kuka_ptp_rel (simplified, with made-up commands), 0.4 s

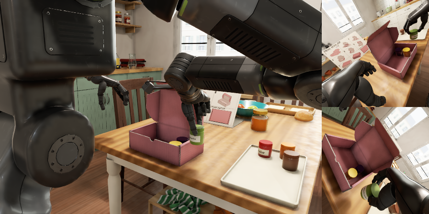R joints 50 48 -84 130 8 -74 61, 387 -126 136, 22 -13 -97, 90 41 15, 37, tips 15 20 124, 24 71 125, 6 73 125, -10 42 56, -22 42 51. L joints 23 73 -44 118 73 -34 7, 390 242 153, 0 -25 -97, -84 52 -14, 76, tips 15 -1 124, 21 -92 125, 4 -92 125, -13 -93 122, -28 -94 107. Torso joints 352. Base. Camera -218 -454 353, 78 59 -22, 61 -79 1

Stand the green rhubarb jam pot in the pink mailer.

R: PTP_REL {A1 2.52, A2 -15.06, A3 -1.35, A4 -7.96, A5 1.79, A6 -2.79, A7 -2.98}
R: GRIP(22.5)
L: PTP_REL {A1 0.02, A2 0.05, A3 0.03, A4 0.08, A5 -0.01, A6 -0.03, A7 0.07}
L: GRIP(75.6)
